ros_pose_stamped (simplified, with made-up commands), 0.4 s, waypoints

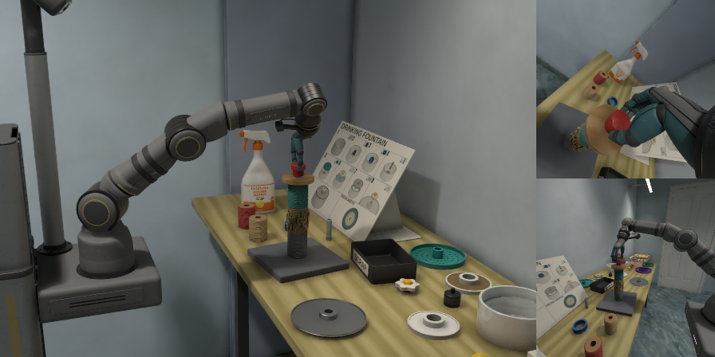R 562 -5 278, 1 -1 -100, 21 98 0, 32, tips 13 17 105, 18 62 105, 3 61 105. Base. Camera -49 -1522 722, 31 91 -28, 94 -33 0
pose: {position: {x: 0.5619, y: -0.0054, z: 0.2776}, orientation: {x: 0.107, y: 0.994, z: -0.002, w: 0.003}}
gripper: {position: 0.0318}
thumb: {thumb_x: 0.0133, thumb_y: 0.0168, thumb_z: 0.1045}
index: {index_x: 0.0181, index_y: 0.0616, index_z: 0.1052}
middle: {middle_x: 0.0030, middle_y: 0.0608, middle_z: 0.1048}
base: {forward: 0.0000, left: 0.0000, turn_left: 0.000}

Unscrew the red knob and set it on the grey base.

pose: {position: {x: 0.5614, y: -0.0059, z: 0.2781}, orientation: {x: 0.184, y: 0.983, z: -0.002, w: 0.002}}
gripper: {position: 0.0171}
thumb: {thumb_x: 0.0131, thumb_y: 0.0228, thumb_z: 0.1035}
index: {index_x: 0.0180, index_y: 0.0577, index_z: 0.1052}
middle: {middle_x: 0.0030, middle_y: 0.0599, middle_z: 0.1048}
base: {forward: 0.0002, left: -0.0001, turn_left: -0.001}
